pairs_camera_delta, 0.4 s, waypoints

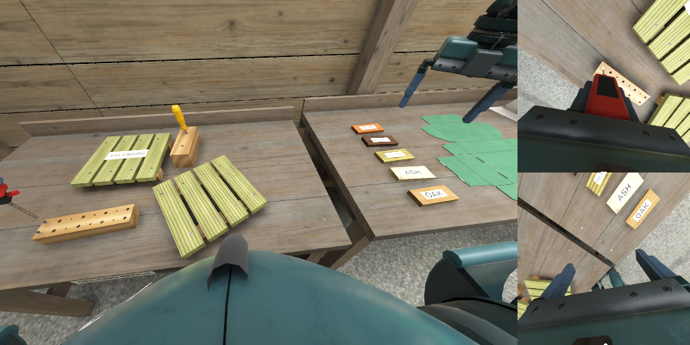R 392 -142 382, -1 67 74, 84 40 -36, 110. L -606 27 371, 0 68 73, 82 -43 39, 42. Base. Camera 501, 0 -68 -73

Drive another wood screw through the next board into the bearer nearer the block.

R: position x=+0 y=+0 z=+0 | L: position x=+1 y=+4 z=+1 rotation rx=+0.5 ry=-0.4 rz=+0.3 grip=-10 | base forward=+0 left=+0 turn_left=+0.0
